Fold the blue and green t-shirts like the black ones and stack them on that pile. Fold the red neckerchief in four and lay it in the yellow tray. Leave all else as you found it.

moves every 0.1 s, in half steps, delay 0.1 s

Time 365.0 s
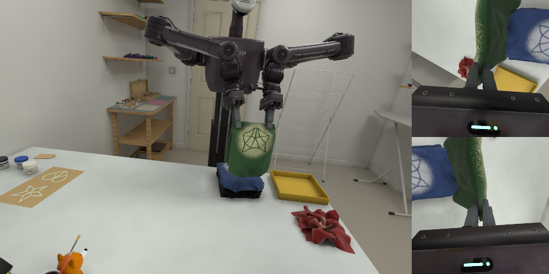C519 R534555441519590460511458410007e451473479 L564555445494590457490542590008e637474487

hold
hold
hold
hold
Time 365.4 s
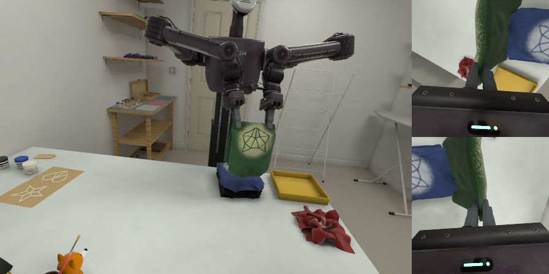C519 R533556441519590460511458410007e450473479 L563555445494590457490542590008e637474487

hold
hold
L499498502
hold
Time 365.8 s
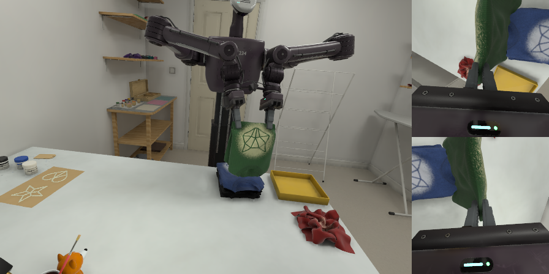C519 R534556441519590460511458410007e450473479 L564555445494590457490542590008e637474487

hold
hold
hold
hold
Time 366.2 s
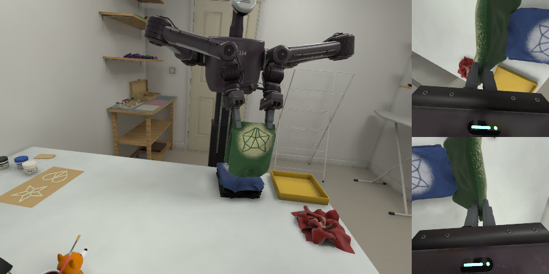C519 R534556441519590460511458410007e450473479 L564555445494590457490542590008e637474487

R502506492 L502506492
R502514484 L503514482
R503518480 L503518480
R503520480 L505520483
